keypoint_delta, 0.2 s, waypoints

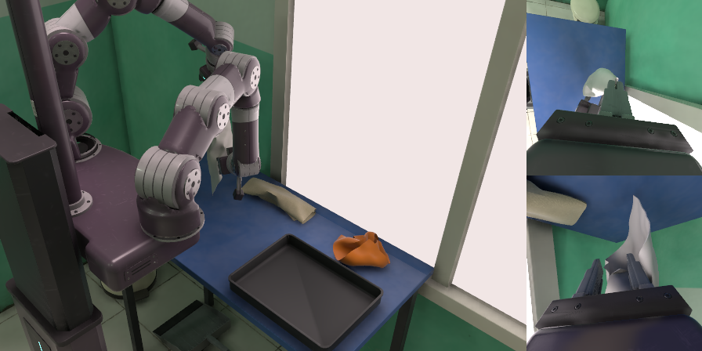R -90 912 1361, -26 53 81, -95 3 -32, 44. L -116 695 1379, -8 89 45, 78 -22 58, 2. Base. Camera 1041, 1 58 82, 100 -1 0

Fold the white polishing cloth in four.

R500501499500497502500498502 L500500500504499502497501496 B500500500
